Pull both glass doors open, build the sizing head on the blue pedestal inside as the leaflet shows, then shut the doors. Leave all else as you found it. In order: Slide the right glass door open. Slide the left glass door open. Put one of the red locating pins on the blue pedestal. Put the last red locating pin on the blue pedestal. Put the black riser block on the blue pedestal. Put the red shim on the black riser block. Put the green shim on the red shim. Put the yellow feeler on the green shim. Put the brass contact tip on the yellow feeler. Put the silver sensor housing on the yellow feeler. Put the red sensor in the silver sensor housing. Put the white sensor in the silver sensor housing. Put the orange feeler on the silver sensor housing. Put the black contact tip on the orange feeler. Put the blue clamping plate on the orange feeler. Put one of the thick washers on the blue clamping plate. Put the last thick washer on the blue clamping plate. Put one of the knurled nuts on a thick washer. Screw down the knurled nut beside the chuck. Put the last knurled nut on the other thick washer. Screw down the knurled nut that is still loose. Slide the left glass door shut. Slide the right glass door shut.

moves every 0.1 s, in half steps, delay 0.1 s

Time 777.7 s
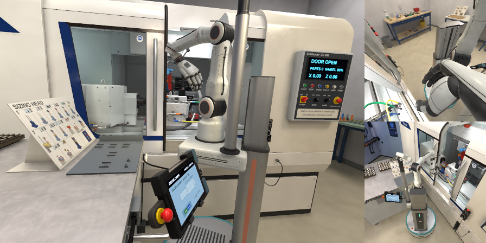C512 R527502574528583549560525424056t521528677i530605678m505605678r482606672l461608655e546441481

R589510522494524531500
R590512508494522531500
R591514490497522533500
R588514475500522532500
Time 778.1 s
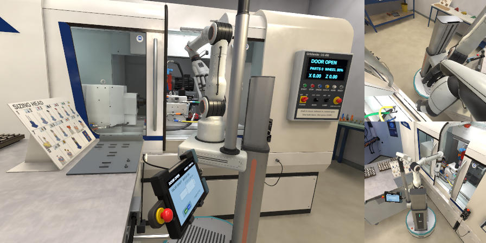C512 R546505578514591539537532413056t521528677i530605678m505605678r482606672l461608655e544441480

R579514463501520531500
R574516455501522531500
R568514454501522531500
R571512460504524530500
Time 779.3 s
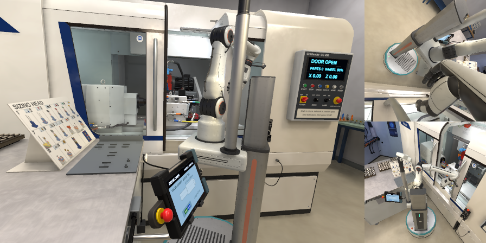C512 R600513570476585547461536415056t521528677i530605678m505605678r482606672l461608655e551442495

R560540528502526533500
R532536528507524536500
R505528531509520540500
R482516531511518541500
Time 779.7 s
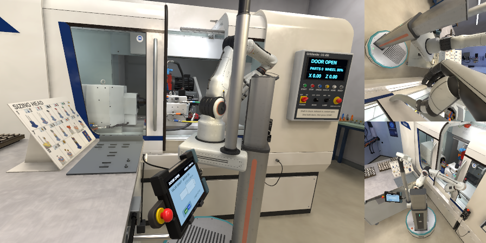C512 R613520576465577553438523425056t521528677i530605678m505605678r482606672l461608655e570448507

R469504533512516539500
R462492529512514535500
R461488524512512532500
R469488517509508524500
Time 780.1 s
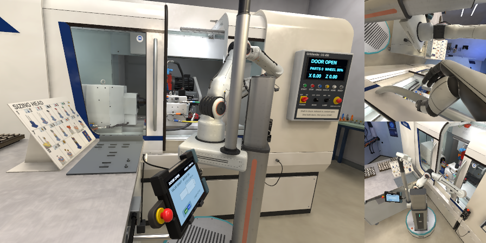C512 R608521584451560563424507435056t521528677i530605678m505605678r482606672l461608655e578452510

R477490512507506516500
R478498518504502509500
R478510526
R477516533500500500500
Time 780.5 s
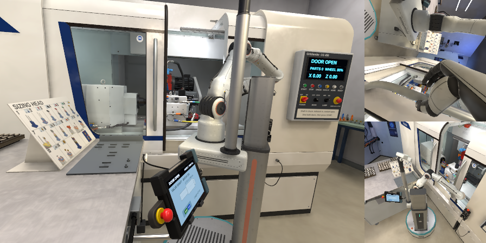C512 R603519587448550569421500439056t521528677i530605678m505605678r482606672l461608655e579452511

R477516535
R478514531
R482512527
R485508519
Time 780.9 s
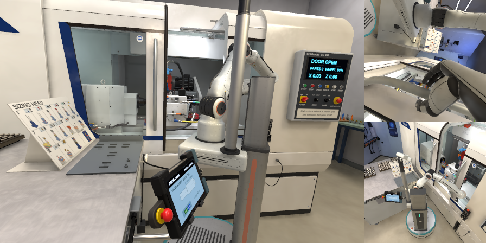C512 R598522595447550568421499439056t521528677i530605678m505605678r482606672l461608655e579454514

R489506512
R493502505
hold
hold
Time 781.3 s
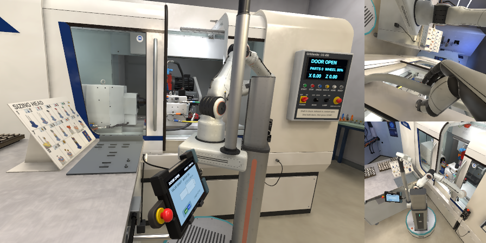C512 R596524599447550568421500439056t521528677i530605678m505605678r482606672l461608655e579454515

hold
hold
R493498500
R491498499
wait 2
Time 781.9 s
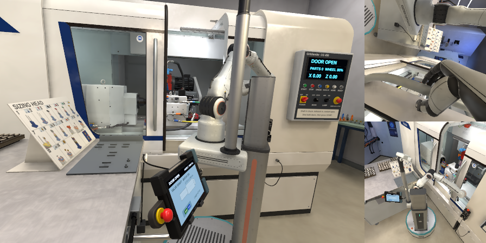C512 R596524599447550569421500439056t521528677i530605678m505605678r482606672l461608655e578454515

hold
Rt500506500i500495500m500495500r500495500l500495500
Rt500511500i500489500m500489500r500490500l500490500
Rt500512500i500488500m500488500r500488500l500488500
Rt500507498i499496499m500499499r500493500l500494500
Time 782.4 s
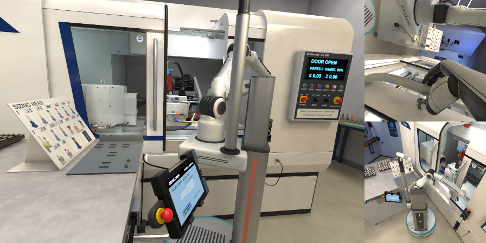C512 R596524599447550569421500439040t521536677i530597678m505597678r482599672l461601655e578454515

Rt500499500i500498500m500499500r500499500l500499500
Rt500499500i500499500r500499500l500499500
Rt501511498i500492499m500494500
Rt500500501i500499500m500499500
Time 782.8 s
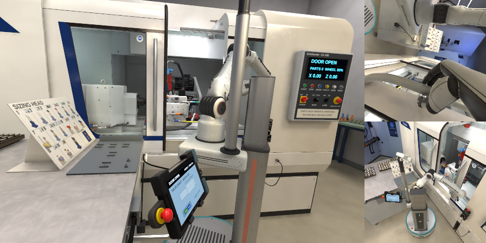C512 R596524599447550569421500439035t521538676i530593678m505595678r482595672l461597655e578454515

Rt500502500i500499500m500499500r500499500
Rt499496501i500503501
Rm500499500
Ri500501500
R492500498
R483500497
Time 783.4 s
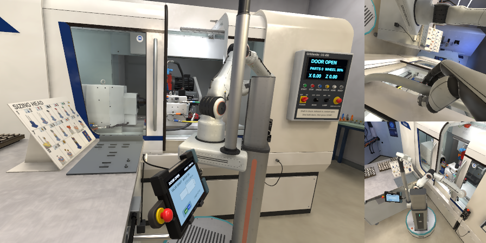C512 R596524599447550569421500439030t521541676i530592678m505592678r482593672l461596655e578454515

R466498494
R441498491500498500500
R416498489t500504500
R390498483500498500500t500514499
